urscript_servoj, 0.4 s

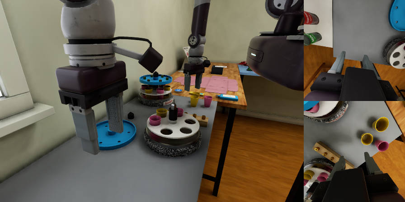R joints 15 31 43 104 4 3 16, 342 -265 132, 0 0 -100, -57 -82 0, 61. L joints 25 30 24 105 0 20 -26, 383 339 212, 0 0 -100, -1 -100 0, 55. Torso joints 872. Base. Camera 209 515 370, 39 -84 -38, -91 -42 -1
servoj([0.2670, 0.5350, 0.7449, 1.8105, 0.0678, 0.0542, 0.2745]) # right
rq_move(90) # right
servoj([0.4378, 0.5215, 0.4255, 1.8399, 0.0041, 0.3526, -0.4548]) # left
rq_move(106) # left
set_torso([0.872])
set_base([0.000, 0.000, 0.0000])

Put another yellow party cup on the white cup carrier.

servoj([0.4611, 0.6877, 0.7581, 1.6561, 0.0906, 0.0398, 0.2320]) # right
servoj([0.4385, 0.5218, 0.4256, 1.8398, 0.0028, 0.3521, -0.4542]) # left
